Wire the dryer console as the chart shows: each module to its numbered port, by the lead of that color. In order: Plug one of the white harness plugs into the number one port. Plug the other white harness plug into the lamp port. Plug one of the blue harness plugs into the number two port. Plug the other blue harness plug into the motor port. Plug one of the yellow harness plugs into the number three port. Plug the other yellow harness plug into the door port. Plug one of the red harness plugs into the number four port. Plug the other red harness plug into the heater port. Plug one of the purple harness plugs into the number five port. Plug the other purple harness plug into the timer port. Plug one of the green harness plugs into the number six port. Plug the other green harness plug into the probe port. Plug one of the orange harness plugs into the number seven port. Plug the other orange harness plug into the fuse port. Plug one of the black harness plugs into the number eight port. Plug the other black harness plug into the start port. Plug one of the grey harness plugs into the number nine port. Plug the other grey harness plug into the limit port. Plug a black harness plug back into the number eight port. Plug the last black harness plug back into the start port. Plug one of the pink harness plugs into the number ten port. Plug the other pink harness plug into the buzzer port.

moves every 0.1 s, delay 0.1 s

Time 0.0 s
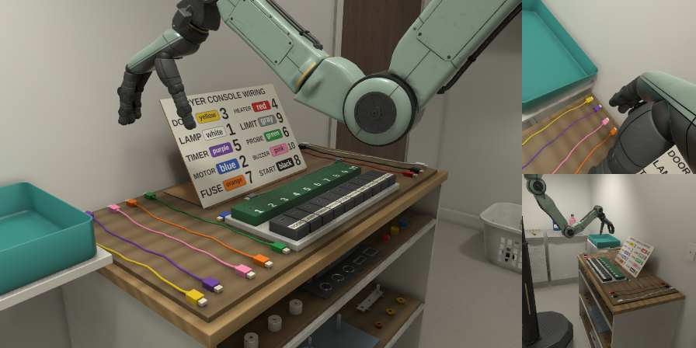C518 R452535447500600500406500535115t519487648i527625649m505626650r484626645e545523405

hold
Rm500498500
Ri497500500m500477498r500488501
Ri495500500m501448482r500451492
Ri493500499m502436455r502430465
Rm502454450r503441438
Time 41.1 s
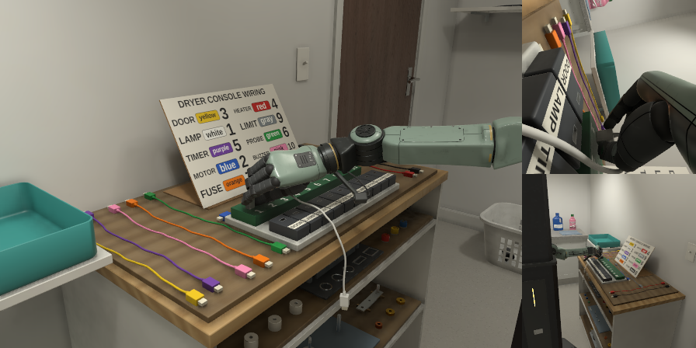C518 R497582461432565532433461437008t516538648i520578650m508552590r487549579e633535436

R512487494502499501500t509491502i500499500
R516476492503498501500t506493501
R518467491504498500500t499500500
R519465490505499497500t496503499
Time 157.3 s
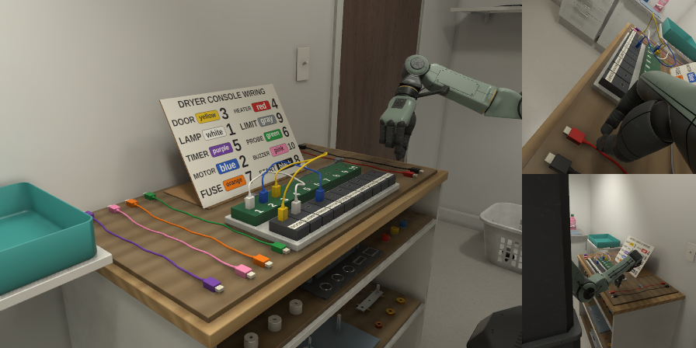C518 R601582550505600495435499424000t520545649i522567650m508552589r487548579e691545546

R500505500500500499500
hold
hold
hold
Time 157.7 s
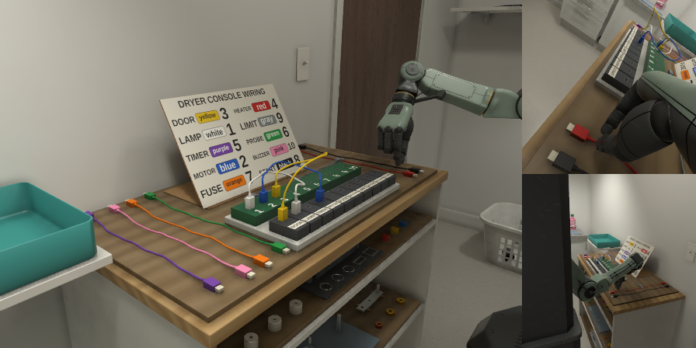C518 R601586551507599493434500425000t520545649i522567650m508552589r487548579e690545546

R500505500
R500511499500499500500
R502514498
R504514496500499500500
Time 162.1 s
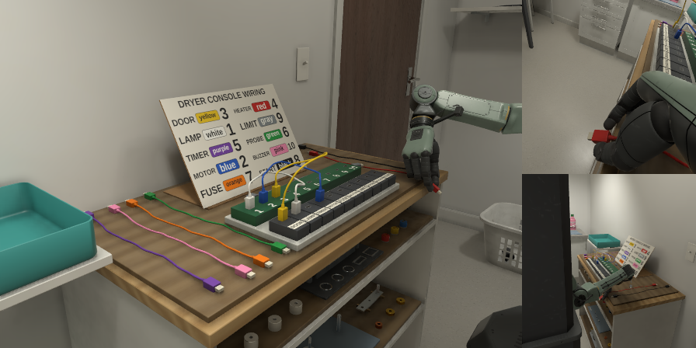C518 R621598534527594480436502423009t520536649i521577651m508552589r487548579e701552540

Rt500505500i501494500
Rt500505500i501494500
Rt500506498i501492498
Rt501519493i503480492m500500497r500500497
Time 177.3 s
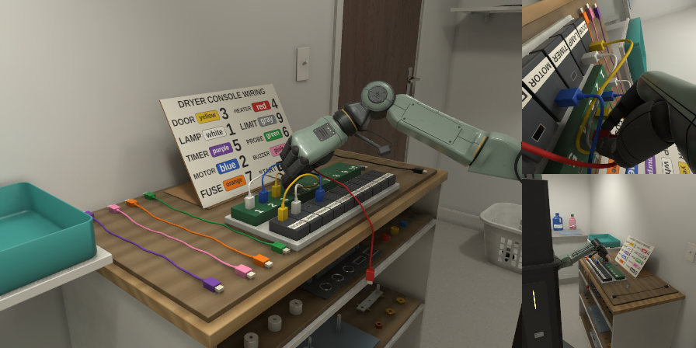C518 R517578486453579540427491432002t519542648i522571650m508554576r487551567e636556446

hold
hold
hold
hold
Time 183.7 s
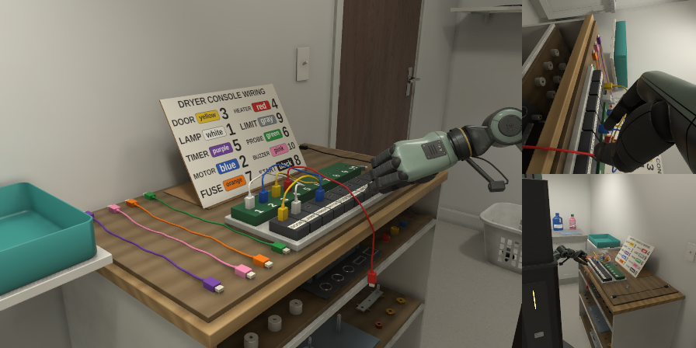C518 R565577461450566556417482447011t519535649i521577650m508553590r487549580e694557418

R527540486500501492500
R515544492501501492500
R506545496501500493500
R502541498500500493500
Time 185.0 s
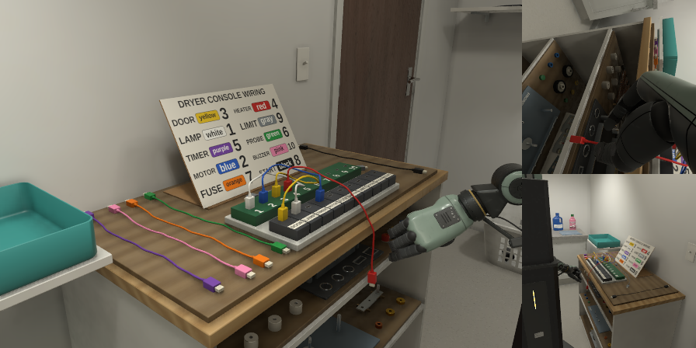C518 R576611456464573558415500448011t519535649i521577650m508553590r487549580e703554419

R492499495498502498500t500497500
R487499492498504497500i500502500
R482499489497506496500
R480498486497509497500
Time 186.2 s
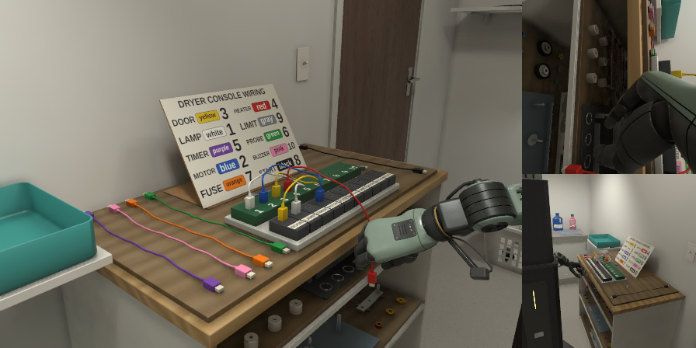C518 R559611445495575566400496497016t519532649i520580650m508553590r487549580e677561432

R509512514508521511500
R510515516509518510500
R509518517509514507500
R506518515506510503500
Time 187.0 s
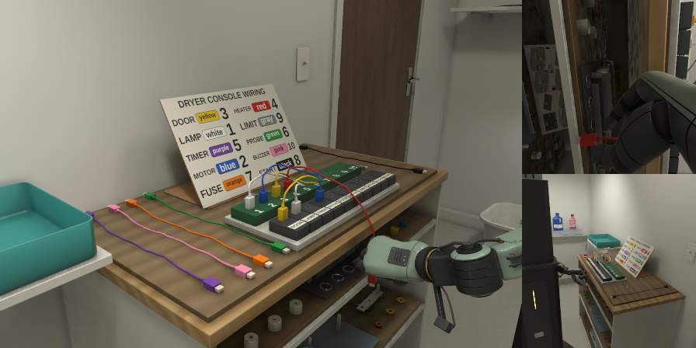C518 R565623457511562578408478531016t519532649i520580650m508553590r487549580e666562430

R500501501500500499500
R500500500
hold
R500501501
R499503504
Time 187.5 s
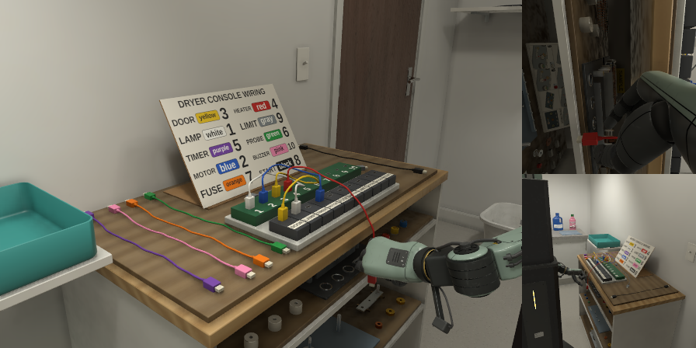C518 R565624457512562577408479532016t519532649i520580650m508553590r487549580e665562429

R498506508
R498508511500501501500
R498510512
R499509511
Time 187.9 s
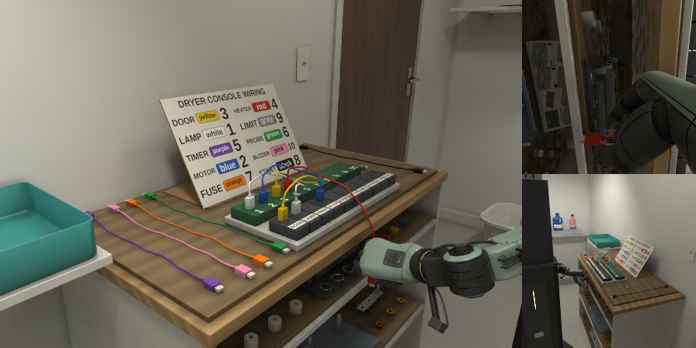C518 R564626461513562577408478533016t519532649i520580650m508553590r487549580e664562429

R501507509
R502505507
R501504505
hold
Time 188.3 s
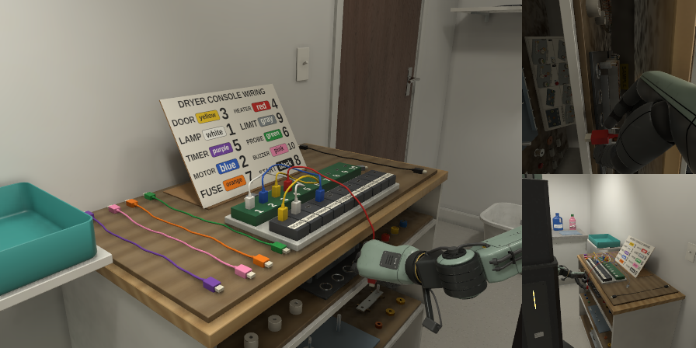C518 R564629465513562577408478533016t519532649i520580650m508553590r487549580e664562429

hold
Rt501501500
Rt500504500i500496500
Rt500505500
Ri500495500
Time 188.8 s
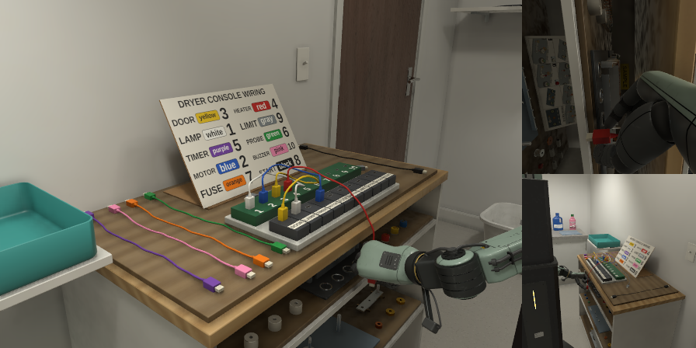C518 R564630465513562577408478533014t520533649i520580650m508553590r487549580e664562429

Rt500504500i500495500
Rt500504500i500495500
Rt500504500i501495500
Rt500502499i500497499
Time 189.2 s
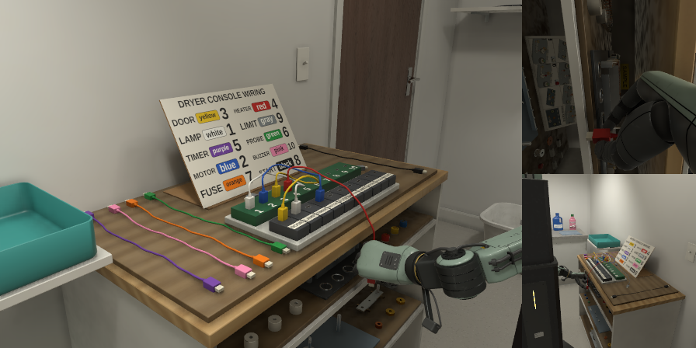C518 R564630465513562577408478533006t519538649i521574650m508553590r487549580e664562429

Rt501514495i502486495m500500497r500500498
Rt503526490i505475489m500499496r500500496
Rt504533487i506470486
Rm500500496r500500496
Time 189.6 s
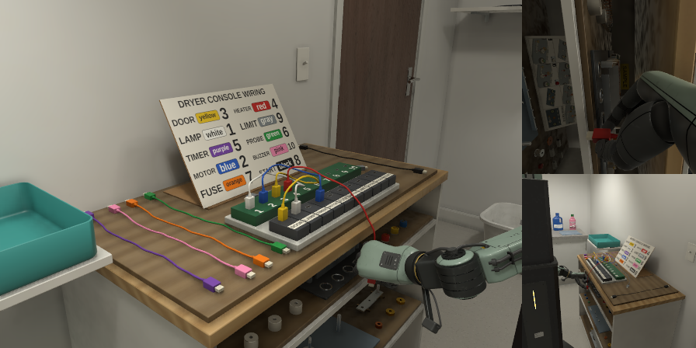C518 R564630465513562577408478533003t519540648i522571649m508553587r487549578e664562429

Rm500500496r500500497
Rt505532487m500500496r500500497
Rm500500496r500501497
hold
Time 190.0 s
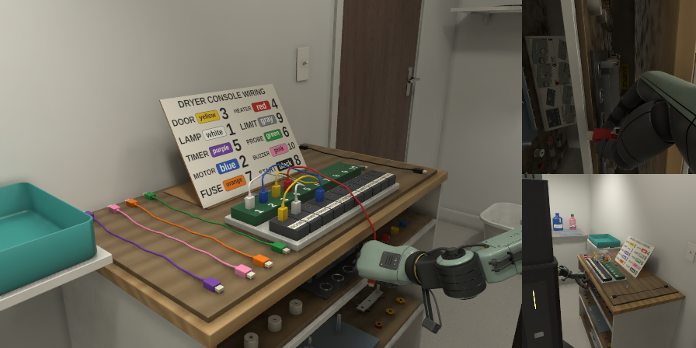C518 R564630465513562577408478533002t519540648i521570649m508552583r487549574e664562429

R503499498m500500496r500501497
R506497496500499501500
R511492492500497502500m500501497r500501497
R516487487500495502500
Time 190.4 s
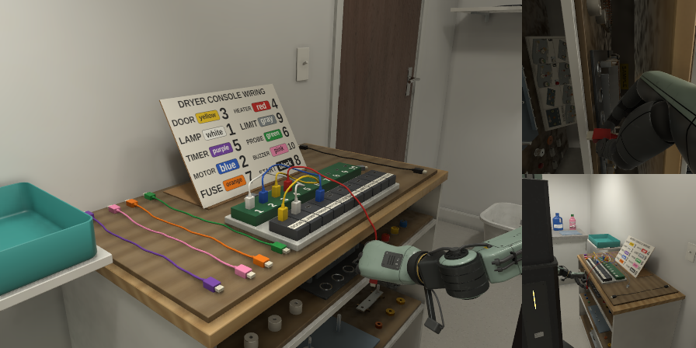C518 R566629465512562577408477532002t519540648i521570649m508552578r487550570e665562429

R517481487498496500500
R515473489496497498500
R509465493493499496500
R504460499489502494500
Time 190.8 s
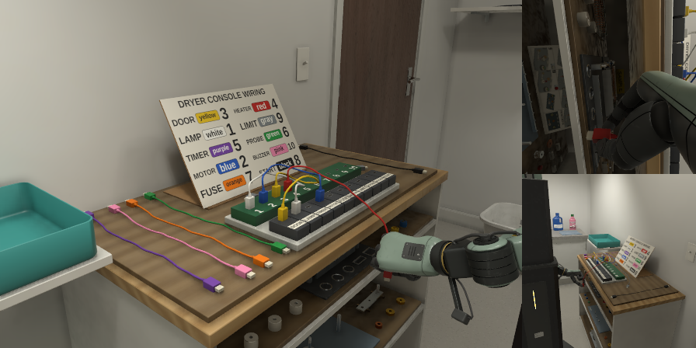C518 R572621459507565576406478527003t519540648i521570649m508554577r487551568e677561433

R501456503487501493500
R500454504486498493500
R500452504486496493500
R500449505487492494500
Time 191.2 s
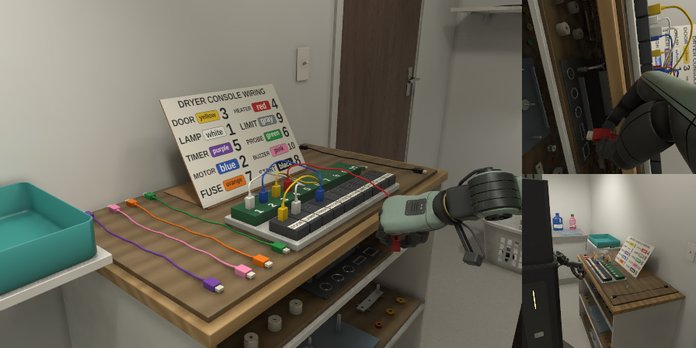C518 R574602459513577562405493529003t519540648i521570649m508554577r487551568e681561432

R500446506487487495500
R498446509490482497500t506532487i505472488m500501499r500501499
R495449513493479499500
R491453517497477500500
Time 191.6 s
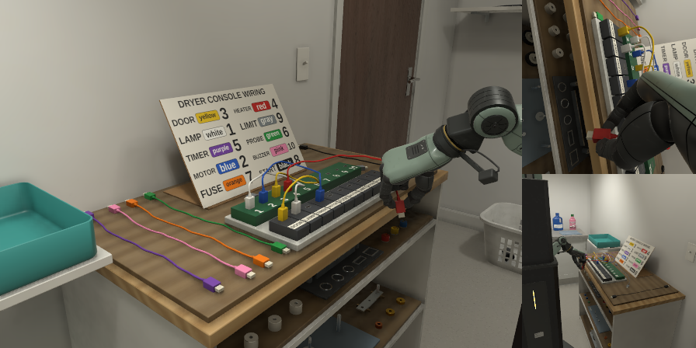C518 R573580461508587549401503510003t519540648i522570649m508554576r487551568e678561429

R486457522501476501500
R482460526504474502500
R481463529507472503500
R481469529510471505500
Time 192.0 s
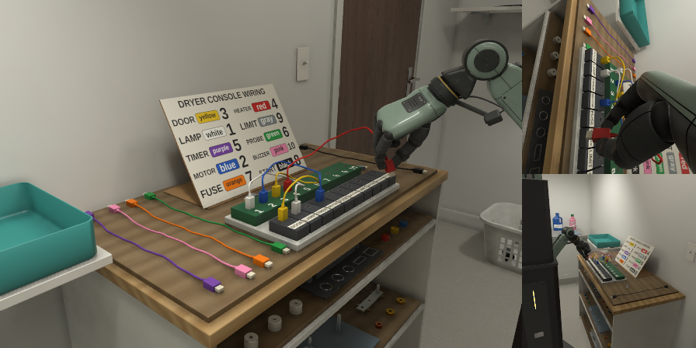C518 R567560470488587548404502472003t520541648i524571650m508554576r487552567e663562430

R482481526511472507500
R483496523510476510500
R484514519507480515500
R486528515504486517500t506531487i503471487
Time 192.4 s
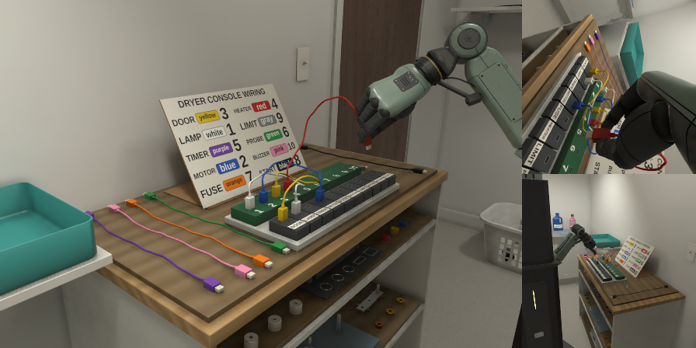C518 R557551481458576549424500436003t520541648i524571650m508554576r487552567e654561438

R488538512501493517500
R489541509499498514500
R491537507498500508500
R493530504498501503500
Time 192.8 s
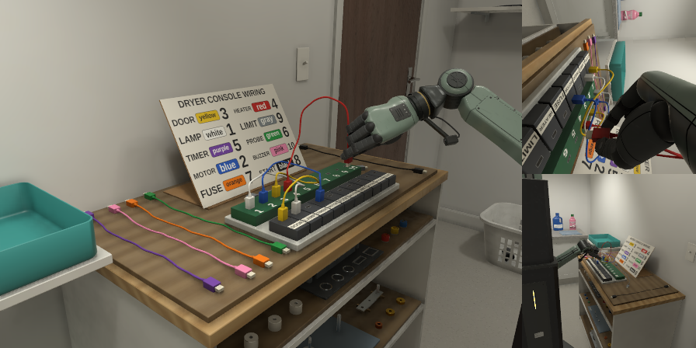C518 R551565487435563543435484426003t520541648i523571650m508554576r487552567e663562432

R496523502497501499500
R498515500t507532486
R499508500499500499500
R500505499
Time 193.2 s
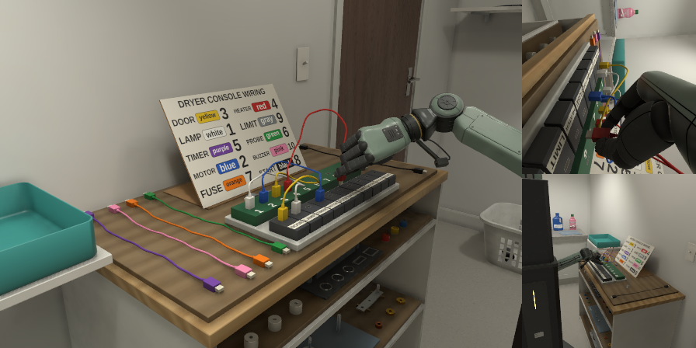C518 R548575488435563542435481427003t521541648i523571650m508554576r487552567e663562432

R500501500500500499500
Rt503531487
hold
hold
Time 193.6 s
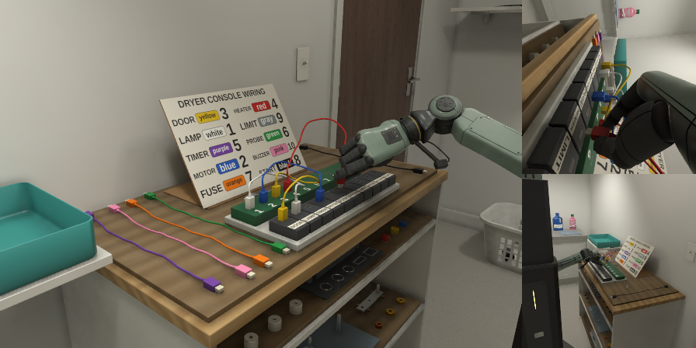C518 R548576488435564541435481427003t523541648i523571650m508554576r487552567e663562432

hold
hold
hold
R500502500506494499500
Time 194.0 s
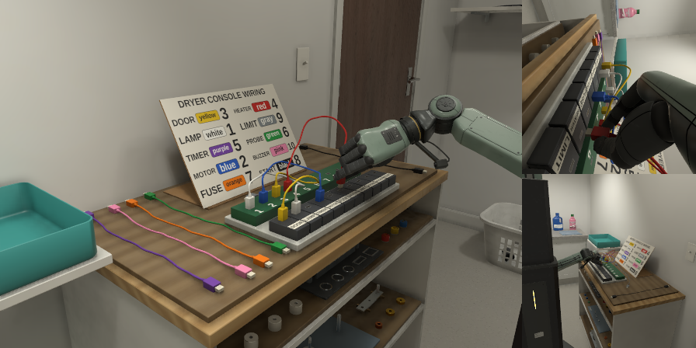C518 R548576488435564541435481427003t523541648i523571650m508554576r487552567e663562432

R500503501510489498500
R500503501507493498500
R500503501503498499500
R500504500
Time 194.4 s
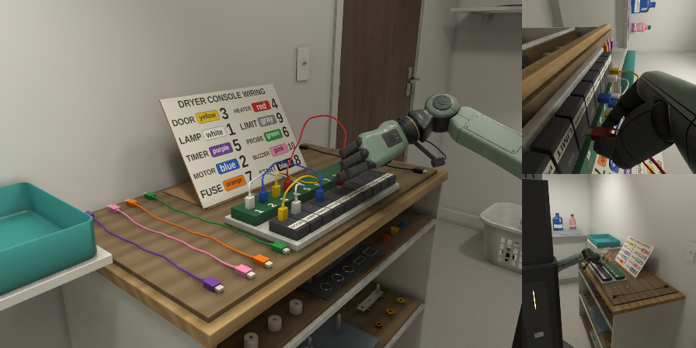C518 R548577489432561541442490419003t523541648i523571650m508554576r487552567e662562434

R501504499499501500500
R501504499498502501500
R500504500498502502500
R500504501498502502500
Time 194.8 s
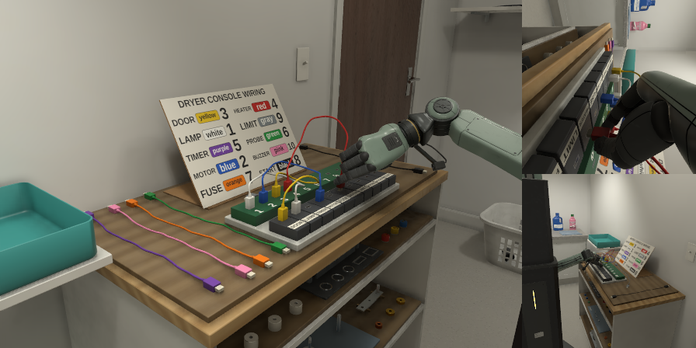C518 R548579488432561542441489420003t522541648i523571650m508554576r487552567e662562433

hold
hold
hold
hold
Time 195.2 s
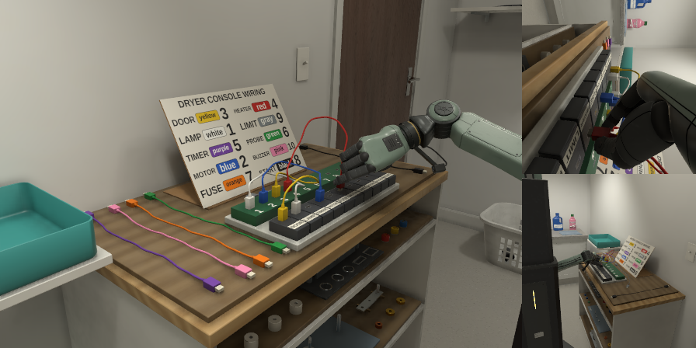C518 R548579489432560542440487421003t522541648i523571650m508554576r487552567e663562432

R500503500
R499504500499500499500t502530487
R499506500498500500500
R500507500497501501500
R500507500496502502500
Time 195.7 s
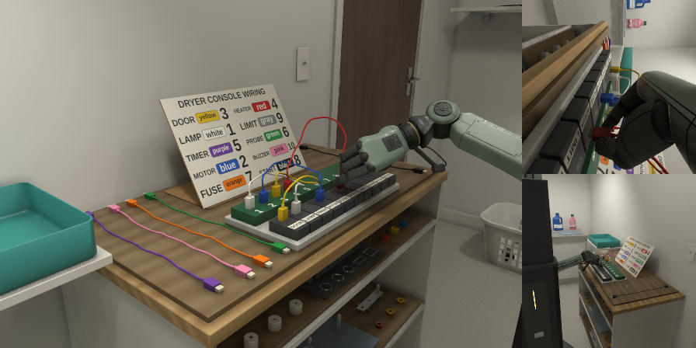C518 R548579488432561541440486421003t520541648i523572650m508554576r487552567e663562432

R500508501496502502500
Rt507529488i505469486
hold
hold
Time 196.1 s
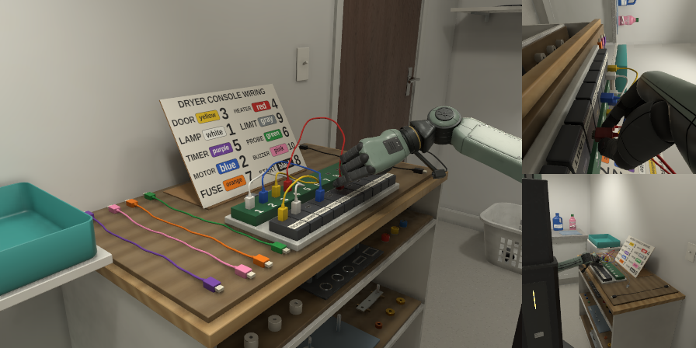C518 R548581489431561540439480423002t517543647i522572650m508554576r487552567e664562432

hold
hold
hold
hold
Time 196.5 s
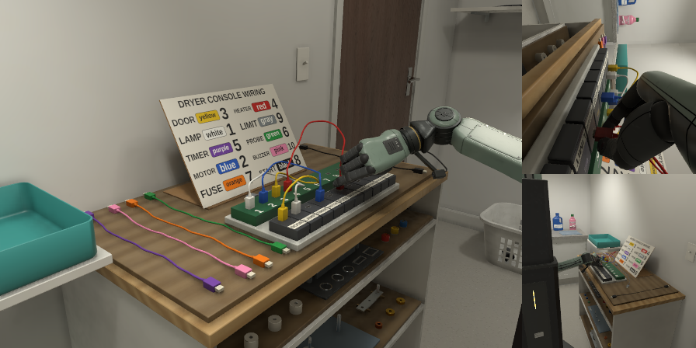C518 R548581489431561540439480423002t518542647i521572650m508554576r487552567e664562432

hold
hold
Rt509529488i506470486
hold
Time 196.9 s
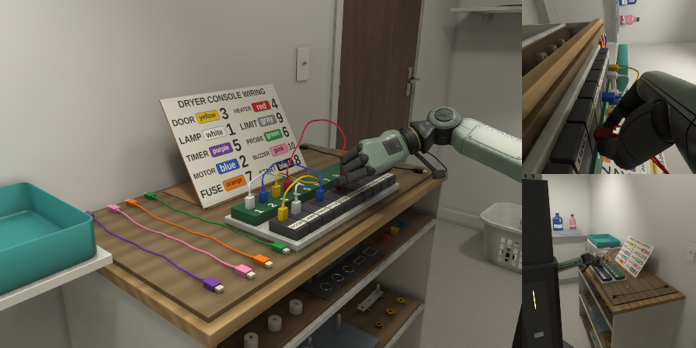C518 R548581489431561540439481423002t518542647i521572650m508554576r487552567e664562432

R499502499
hold
hold
hold
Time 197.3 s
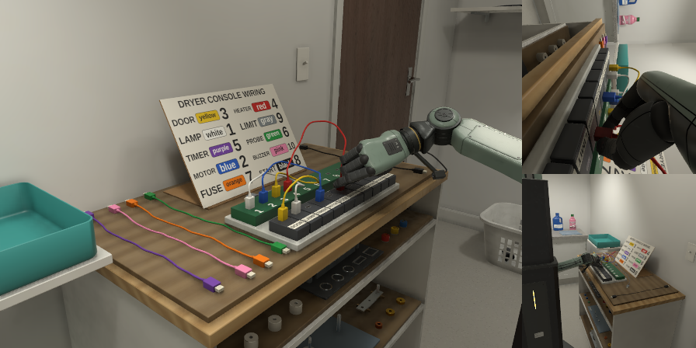C518 R548581489431561540439481423002t519542648i521571649m508554576r487552567e664562432

hold
R500504498500500503500
R501506498501500506500
R501507498500499506500
R501509499498500505500
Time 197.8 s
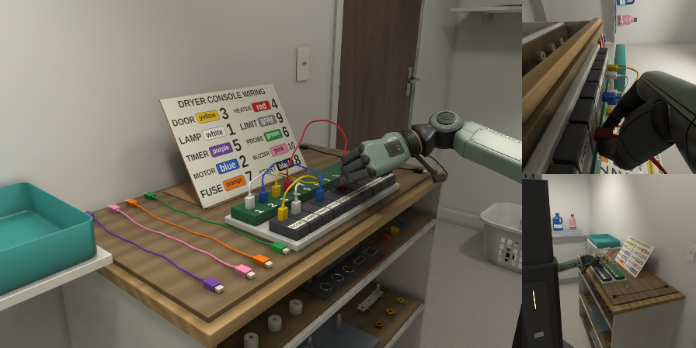C518 R549582489429557540439479423002t518541648i521571650m508554576r487552567e665562430

R500511499497500503500
R500512499496499502500
R500514499496499502500t506529488i506469486
R499516500496500502500
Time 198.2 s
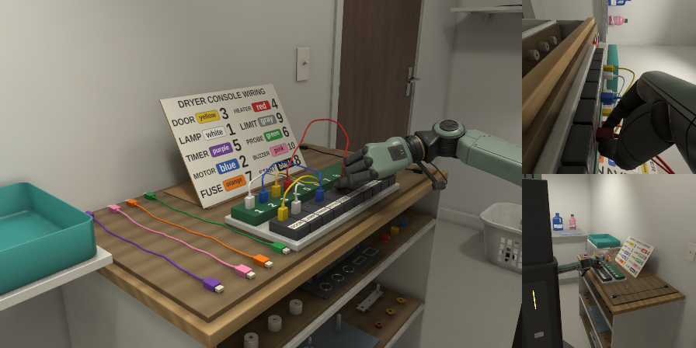C518 R549582489425553538442472424002t516543647i521572650m508554576r487552567e666562429

R499514500
R500511500
R499510500
hold
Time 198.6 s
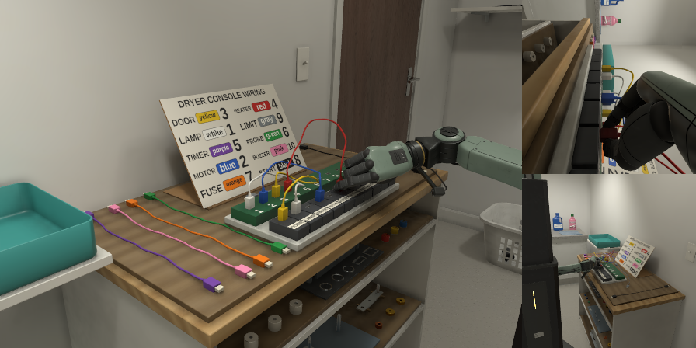C518 R549584488423552537442468425000t510545645i521573650m508554576r487552567e666562429

R499509500t509519493i504475490
R499503500t503507498i501491497
R500498501t500499500i500501500
R500497501499499499500
Rt500499500
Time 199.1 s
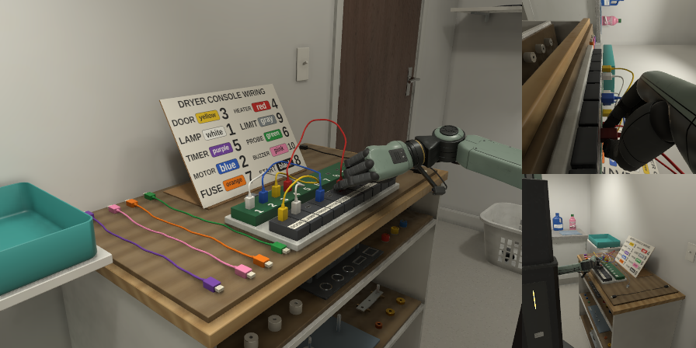C518 R549584488424553537442468425001t510544646i521575650m508554576r487552567e666562429

Ri500500499
Rt500498500i499501500
R502498499t500498500
R504495498501501501500i500501500
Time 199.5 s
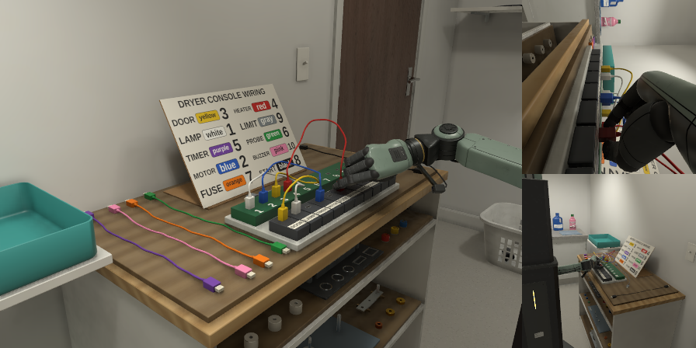C518 R549583489423554536442468425004t510543646i521577650m508554576r487552567e665562430

R507489496
R511482495500501501500
R515473494498501500500i500499499
R516466492495502499500t503497501i500499500m500500502r500498504
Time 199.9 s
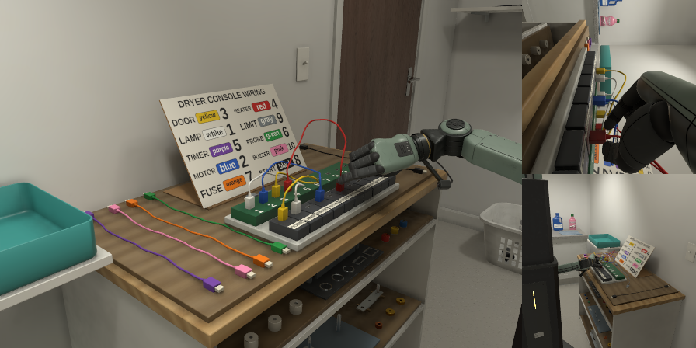C518 R552578487423552537442468425006t510541646i521578650m508554576r487552567e668562427

R514460489492502497500t506496502m500498508r500499506
R509459486490501495500t507496502m500499505r500499506
R496464481488499492500t505497502m500499508r500499507
R482470476485496490500t503498501m499501505r500499506
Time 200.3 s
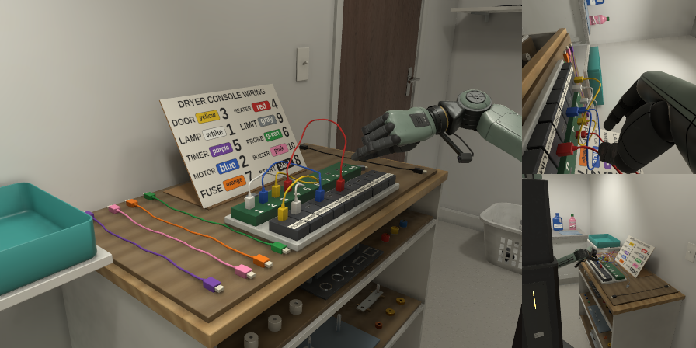C518 R558562482427560533438463431008t516537647i521577650m508553581r487550573e669562425

R467478471483495487500t502499501r500499505
R456485467482494484500m500500503
R451488465482495482500m500500502r500499501
R451489465482498480500m500500502
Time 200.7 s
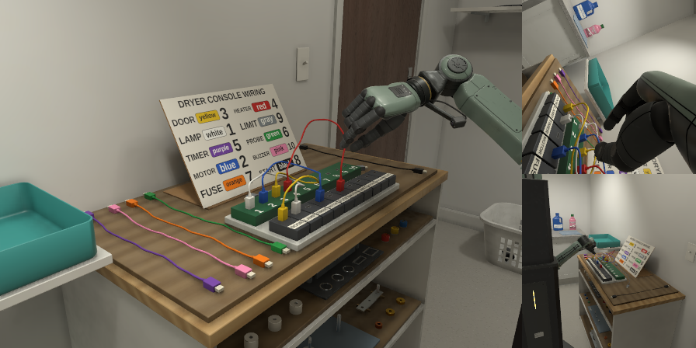C518 R546553469439579512435459436011t519536649i521577650m508553587r487549579e655561438

R454489466484501480500m500500502
R459491470487503482500
R469493478490503486500
R480495485493502491500
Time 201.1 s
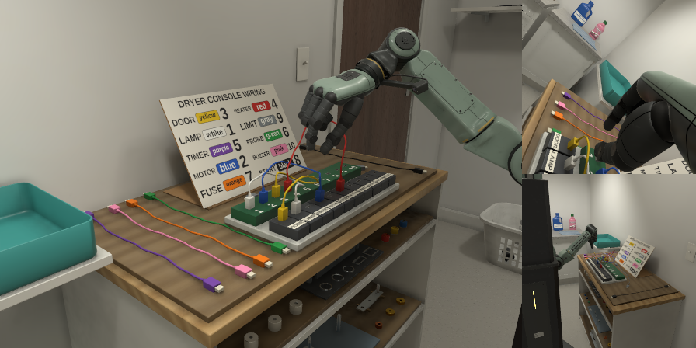C518 R527549454466594492423467446010t519536649i521577650m508553589r487548579e631554447

R491498493497501496500
R498499498499501499500
R500500499
hold
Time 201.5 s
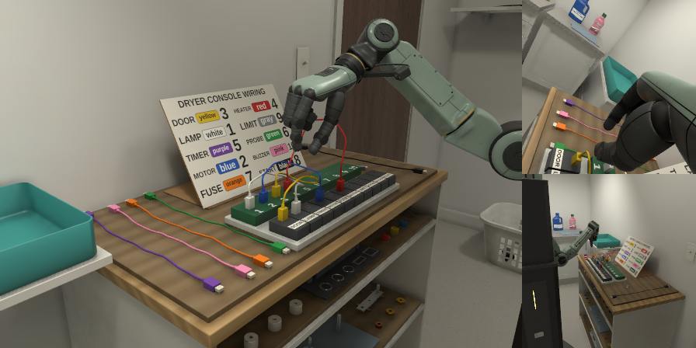C518 R522548449474596487418471450010t519536649i521577650m508553589r487548579e623551448

hold
hold
B503500500
B512500502
